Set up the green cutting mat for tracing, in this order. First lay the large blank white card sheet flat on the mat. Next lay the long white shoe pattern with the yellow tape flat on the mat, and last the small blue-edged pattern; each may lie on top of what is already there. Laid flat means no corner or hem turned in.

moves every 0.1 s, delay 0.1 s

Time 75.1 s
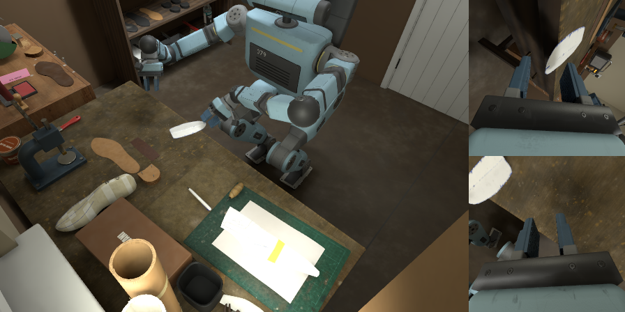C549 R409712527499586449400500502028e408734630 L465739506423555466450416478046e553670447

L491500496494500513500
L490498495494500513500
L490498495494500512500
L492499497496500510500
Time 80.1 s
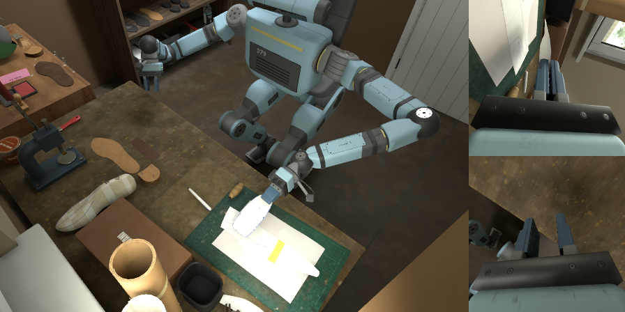C549 R409712527499586449400500502028e408734630 L523718390432529432479404479002e648676440

L513530471507496493500
L508527482506498494500
L504516491504499496531e496502498
L501507497
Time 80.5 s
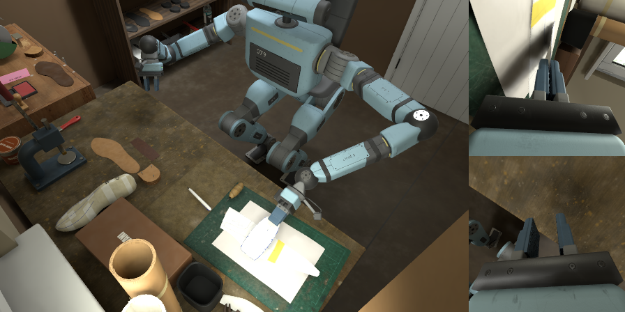C549 R409712527499586449400500502028e408734630 L528730379438541433472409470002e647677439

hold
hold
L500500501501499499500
L501501501503500497500
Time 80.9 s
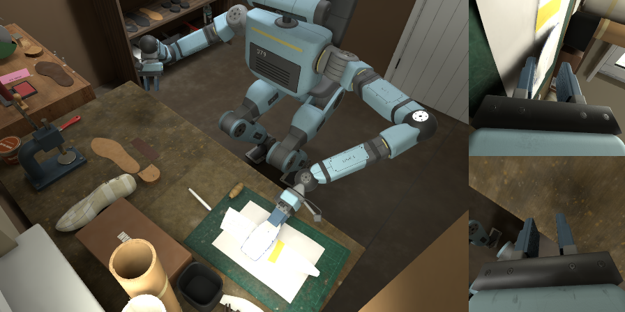C549 R409712527499586449400500502028e408734630 L528731378439542433471409469033e646678439

L501501501506500495500e499496500
L501501501509500492500
L502503502511500490500e494490499
L503501503512500489500e495494499
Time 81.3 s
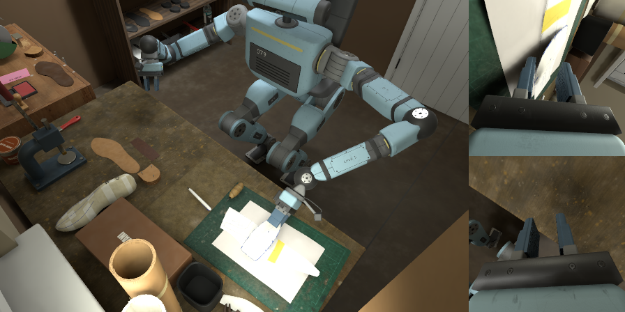C549 R409712527499586449400500502028e408734630 L529732379444555438463416459033e645675439

L508502509512500489500e502498501
L516501518511500490500e510500504
L519501522509500492500e517507506
L517501520506500495500e516508506
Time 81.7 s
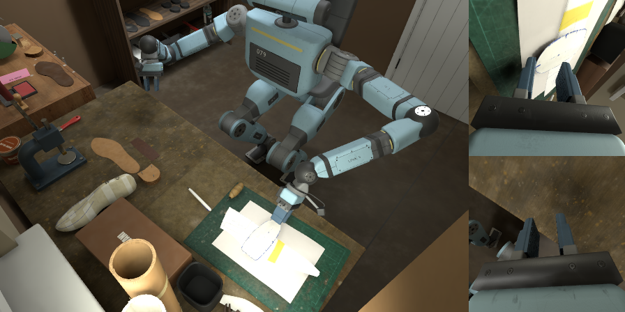C549 R409712527499586449400500502028e408734630 L534732384454572449451431446033e646674439

L511502512504500497500e510504504
L505500505e505502502
hold
L500501500
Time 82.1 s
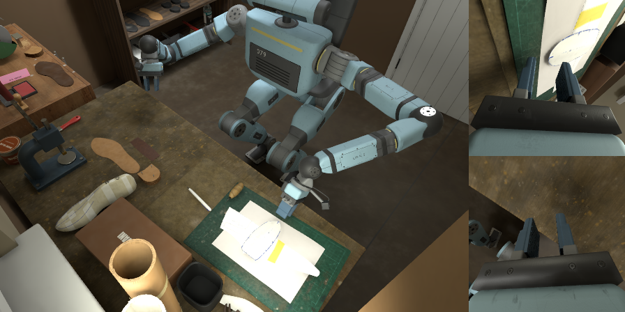C549 R409712527499586449400500502028e408734630 L538733389457576452449436443033e651676441

hold
L501496501500500499507
L503488504501500499500
L504477508502500499521
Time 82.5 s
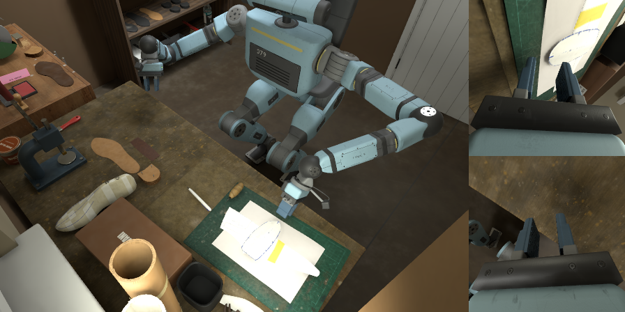C549 R409712527499586449400500502028e408734630 L538731389457577453448436443036e651676441

L506465511502500498500
L508459514503500497515
L509458515503500497500
L507463513503500498507e506490505
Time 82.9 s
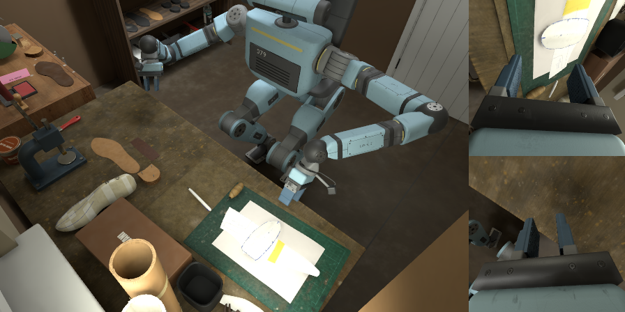C549 R409712527499586449400500502028e408734630 L541716395460580455446440441069e655674444

L505472509502500498500
L503483505
L501494502
hold
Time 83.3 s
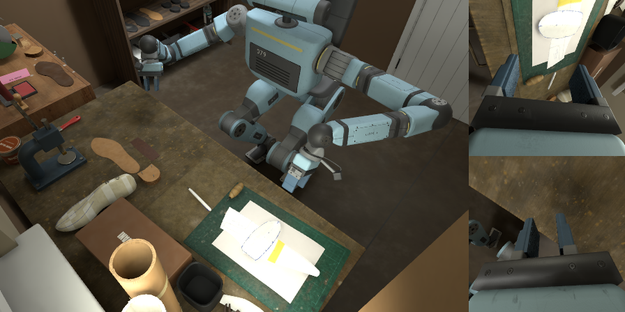C549 R409712527499586449400500502028e408734630 L543705398462582457445442440076e657671445

hold
hold
hold
hold
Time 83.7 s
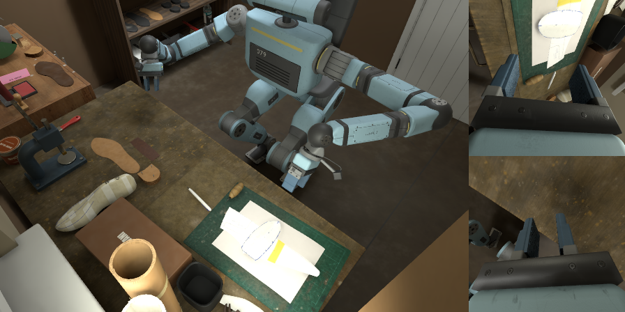C549 R409712527499586449400500502028e408734630 L543705398461582457445442440076e657671445

hold
hold
hold
hold
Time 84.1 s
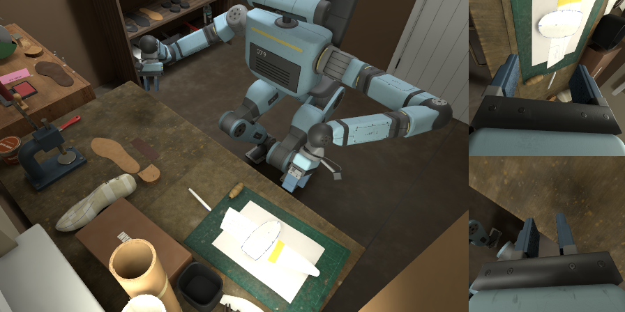C549 R409712527499586449400500502028e408734630 L543705398461582457445442440076e657671445

done
